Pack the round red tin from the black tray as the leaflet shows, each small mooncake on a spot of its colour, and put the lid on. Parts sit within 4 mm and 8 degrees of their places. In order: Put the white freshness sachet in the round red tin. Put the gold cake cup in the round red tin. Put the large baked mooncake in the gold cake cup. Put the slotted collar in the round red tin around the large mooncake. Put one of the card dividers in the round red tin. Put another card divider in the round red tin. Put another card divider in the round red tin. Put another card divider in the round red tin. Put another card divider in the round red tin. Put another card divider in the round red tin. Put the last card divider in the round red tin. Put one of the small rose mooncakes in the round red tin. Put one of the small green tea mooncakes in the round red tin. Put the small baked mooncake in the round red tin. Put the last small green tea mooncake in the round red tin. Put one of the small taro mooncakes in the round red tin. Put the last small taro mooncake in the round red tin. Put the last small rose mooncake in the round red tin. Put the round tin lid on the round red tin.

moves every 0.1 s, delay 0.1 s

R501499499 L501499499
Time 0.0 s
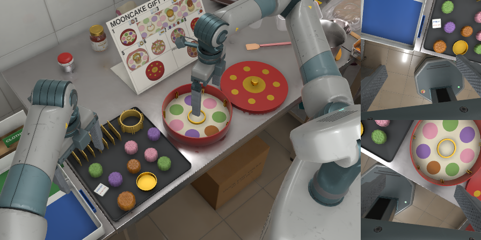C553 R519729445500600500548500588128e584674497 L438709372500600500547500588128e438655288

B500500496
B500500486
R501499499 B500500472
B500500459
L502499500 B500500448
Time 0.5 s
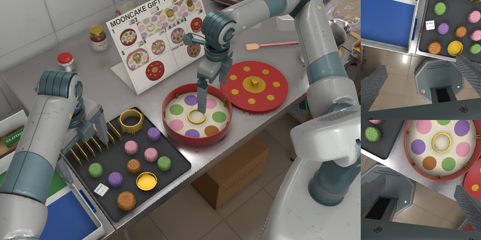C553 R526729449501600500553500585128e592674497 L441709381500600500553500585128e436655295

B500500439
B500500432
B500500428
B500500427
B500500429
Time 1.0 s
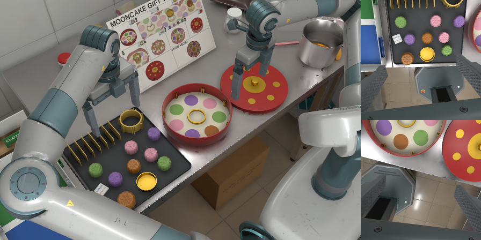C553 R557729459500600499572500569128e631674490 L458709414500600500572500569128e432655330

B500500433
B500500441
B500500451
B500500462
B500500475
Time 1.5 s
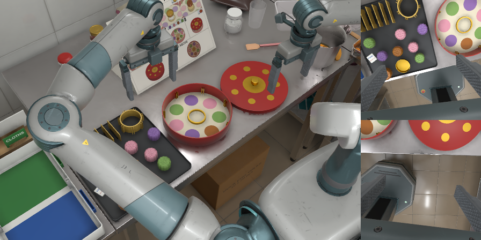C553 R586729462500600499586500551128e667674474 L480709440500600500586500552128e436655366

B500500489
hold
hold
L498499497500495500480
L497499495500489500461
